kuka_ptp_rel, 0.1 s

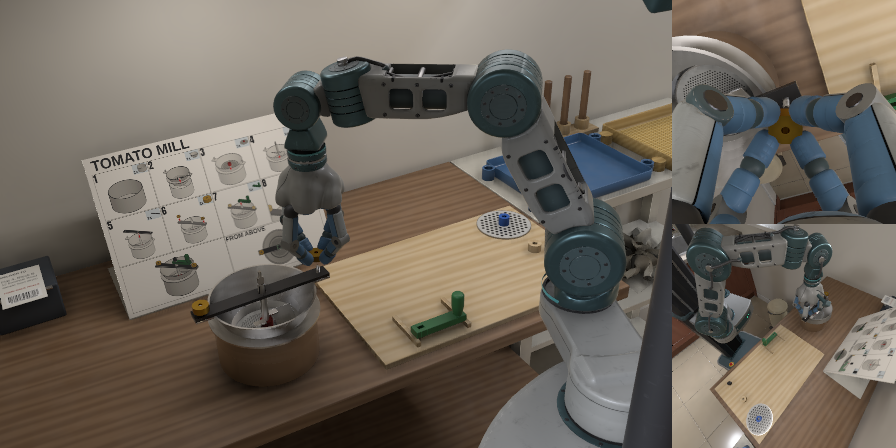R joints 36 -71 20 81 1 78 -155, 535 138 176, 0 0 -100, -99 -15 0, 19, tips 0 -18 156, 19 0 157, 0 21 157, -19 0 157. Torso joints 555. Camera -303 773 861, 66 -54 -52, -66 -75 -6

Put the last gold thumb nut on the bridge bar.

PTP_REL {A1 0.19, A2 -0.02, A3 0.19, A4 0.13, A5 -0.14, A6 -0.32, A7 -3.16}
GRIP(4.8)
